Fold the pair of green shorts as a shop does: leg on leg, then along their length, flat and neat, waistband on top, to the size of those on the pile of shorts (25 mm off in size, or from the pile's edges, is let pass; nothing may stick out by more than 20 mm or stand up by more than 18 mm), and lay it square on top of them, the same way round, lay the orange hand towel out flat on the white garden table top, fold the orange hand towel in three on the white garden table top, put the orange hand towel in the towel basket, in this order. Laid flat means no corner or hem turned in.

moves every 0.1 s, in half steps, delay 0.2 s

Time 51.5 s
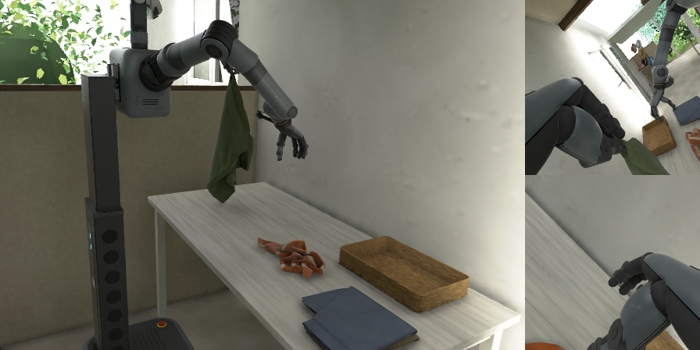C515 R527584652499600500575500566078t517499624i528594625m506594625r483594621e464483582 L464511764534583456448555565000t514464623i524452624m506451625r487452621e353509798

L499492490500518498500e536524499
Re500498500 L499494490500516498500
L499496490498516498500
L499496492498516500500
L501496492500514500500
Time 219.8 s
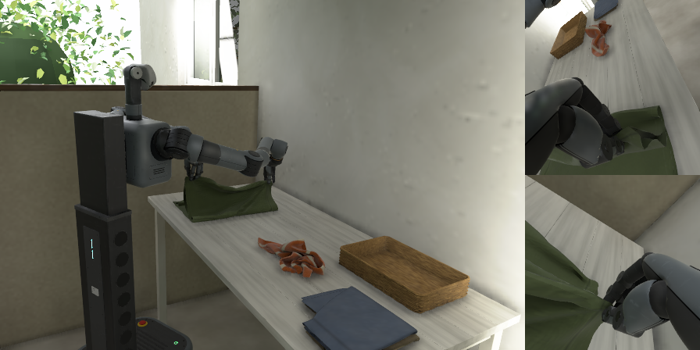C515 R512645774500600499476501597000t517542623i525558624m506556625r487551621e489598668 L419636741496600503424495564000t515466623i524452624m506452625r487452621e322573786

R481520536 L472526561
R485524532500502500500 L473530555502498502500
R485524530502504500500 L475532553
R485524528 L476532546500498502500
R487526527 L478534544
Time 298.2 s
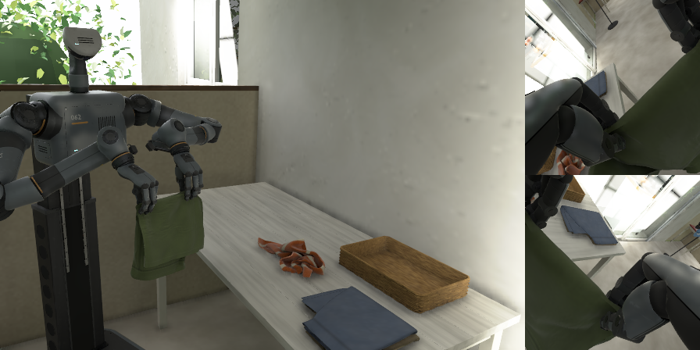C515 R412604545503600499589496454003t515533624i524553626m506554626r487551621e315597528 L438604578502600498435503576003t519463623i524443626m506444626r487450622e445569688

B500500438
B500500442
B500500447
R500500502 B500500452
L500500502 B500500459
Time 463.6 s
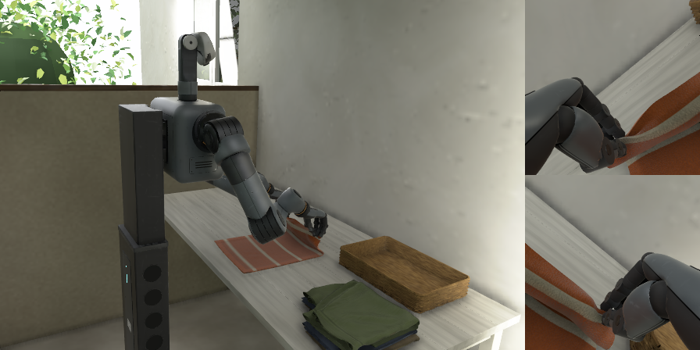C515 R557658640522597513582475551000t515538623i524551625m506543622r487548621e503610535 L530659690523597512414526456001t517470623i523453624m506451625r487452621e415605705

R470508483505502491500e470504479 L472508485505502491500
R468510483505502491500 L472508485505502489500
R468512483505502491500 L472510485505502489500
R468512483505502491500 L472510485505504489500e471500495
R468512483505502491500 L473510487505504489500e474498496
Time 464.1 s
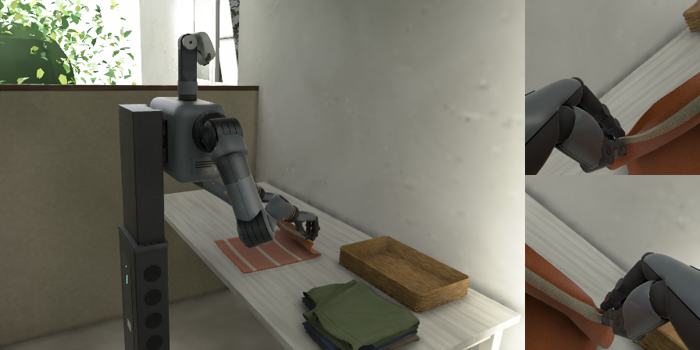C515 R549660635529594517581466548000t515538623i524551625m506543622r487548621e495611529 L522661686531594515416535459001t517470623i523453624m506451625r487452621e406606702

R468516483505502491500 L473512487503502490500
R470516483505502491500 L473514487503500492500
R470518485505500491500 L475516486505500491500
R470520485505500491500 L477520488505500491500
R475522486505500491500 L477522490503500492500
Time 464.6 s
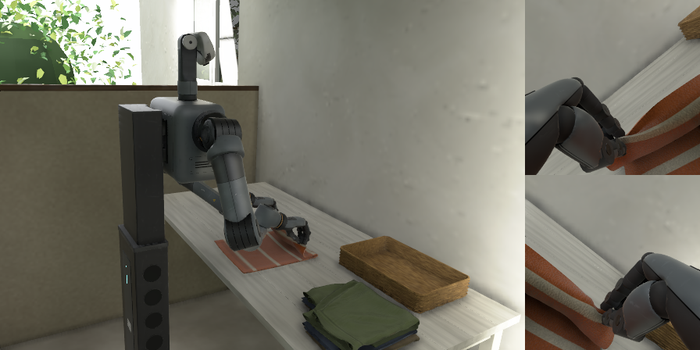C515 R540663631537590521579457544000t516538622i524551625m506543623r487548621e486611524 L515663682540590519419544462001t517469623i524453624m506451625r487452621e398606700

R477522488505500491500 L477522488501500492500
R477524488505500491500 L479522490503500494500
R477524488505500491500 L481522492503500494500t505463483
R479524490503500494500 L483522492503500494500
R483522492504500496500 L485520491501500494500
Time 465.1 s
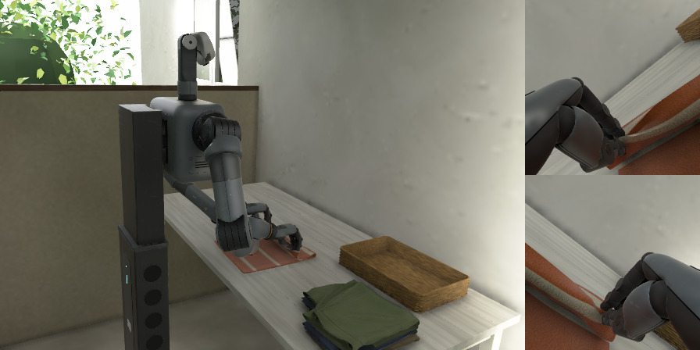C515 R534668627545586525575449542000t516538622i524551625m506543623r487548621e481611521 L509668679546586522422551464001t517469623i524452624m506451626r487452621e393608696

R491514495 L491514495
R498506498500500498500
hold
hold
hold
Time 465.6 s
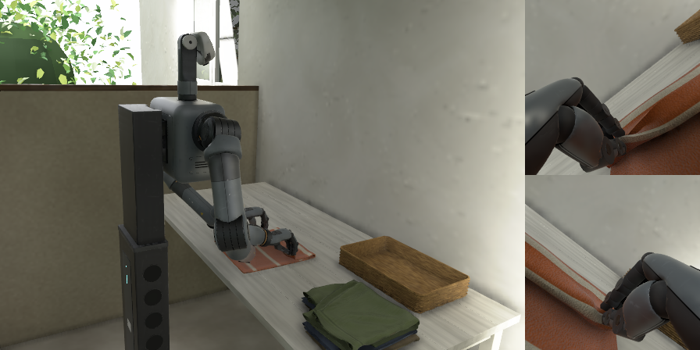C515 R531672626548584526573445541000t516538622i524552625m506544623r487548621e479611521 L507672677549584523424554464001t517469623i524452624m506451626r487452621e392608695

R498500500t506533483i498475487m500493496 L498500500t505464484
R498498498t504522490i499487494m500503499r499508501 L498500500502500500500t503475490i499510495m500503496r499492501
Rt502497500i501509500m500524505r498521502 L498500500t501498499i501487501m500487500r498479502
R498500498502500500500t501477502i502525500m500534503r497531501 L498498498500500498500t500517501i503473501m500473500r497471500
Rt502470502i503527499m500527503r498522500 L496498498t500521501i503471500m500476500r498479499e501498506
R496500498t501475500i502522498m500513498r499510498e506498497 Lt500520501i502476499m500484499r499491498e503498506
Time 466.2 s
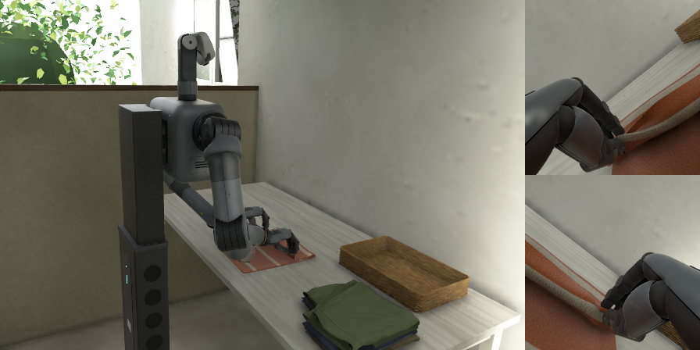C515 R530671625548584526573445541001t515539622i524557626m506556625r486561623e479611520 L506671677549584523424555465006t517467622i524446625m506443625r486439623e392608695

R498498498t500490499i501509499m500507498r500505498 L498500500502498500500t500508500i501490499m500491499r499494499
R498498500t500499500i500501500 L498500500m500496499
R498500498500500498500 L498500498500500498500t500499500i500501500
R496500498 L498498498
R498500498t500501500
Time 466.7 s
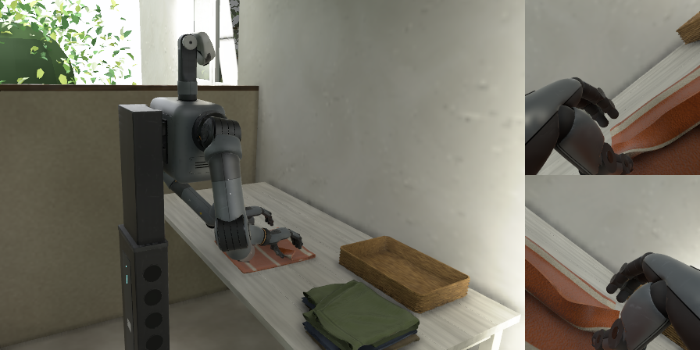C515 R530670625548583527573445541051t517512624i527581625m506580624r484580621e480611520 L506670677550583524425556464051t517488624i527419624m506420624r485421621e392608696

R498498500502500500500 L498500500
L498500500502500500500
hold
hold
R491494495498500502500 L491494495498500502500
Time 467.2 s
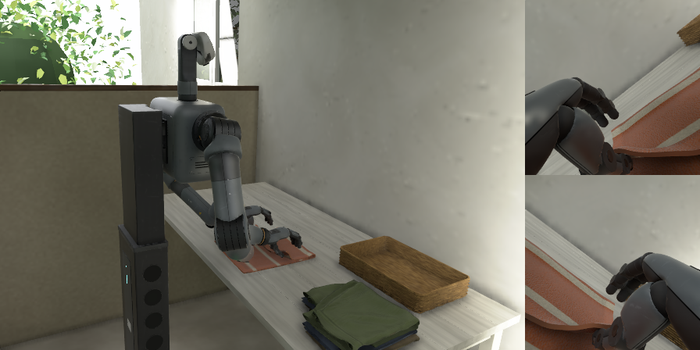C515 R529670625549583528572444540050t517514624i527580625m506580624r484580621e480610519 L505670677551583525425556465050t517487624i527420624m506420624r484420621e391607696

R483486490 L481486490
R479480488498500502500 L477480490496500504500
R477476488496500504500 L477478488497500506500
R481472490495500509500 L481474490495502509500
R483472492493500513500 L483472492493500513500
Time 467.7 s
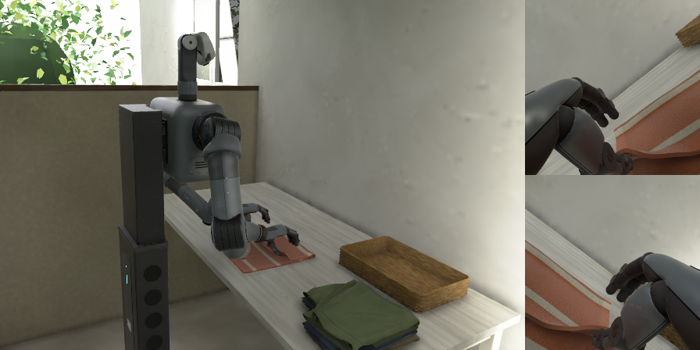C515 R525666623547584526573446541050t517514624i527580625m506580624r484580621e478609517 L501666675548585523424553464050t517487624i527420624m506420624r484420621e388606696

R485470493491500515500 L487468493493500515500
R487468493491500515500 L487468493493500515500
R491470495493500513500 L487470493495500515500e497486514
R494476497493500511500 L492474497495500513500
R496486498 L498486498
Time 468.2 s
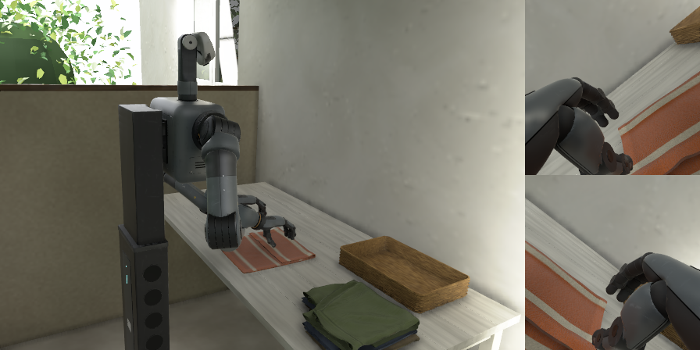C515 R521658620536591521579459545050t517514624i527580625m506580624r484580621e474606512 L497658673538591517418541461050t517487624i527420624m506420624r484420621e383602698

R498496500
hold
hold
B496500500
B484500500
B469500500
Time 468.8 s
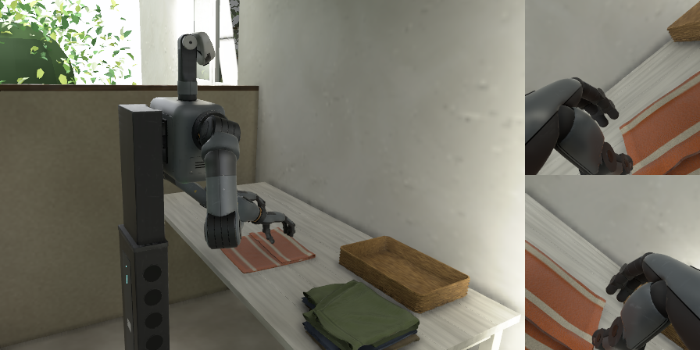C515 R520655620533593518581463546050t517514624i527580625m506580624r484580621e474606512 L496655672534593515416537460050t517487624i527420624m506420624r484420621e383601700

B456500500
R489496493 B450500500
B451500500
L500502500 B460500500
B474500500
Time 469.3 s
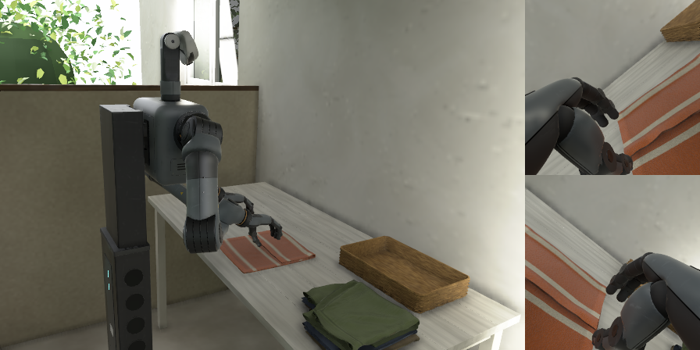C515 R504655611533593518581463546050t517514624i527580625m506580624r484580621e459606503 L480655663534593515416537460050t517487624i527420624m506420624r484420621e368601691

hold
L509506505
hold
hold
hold
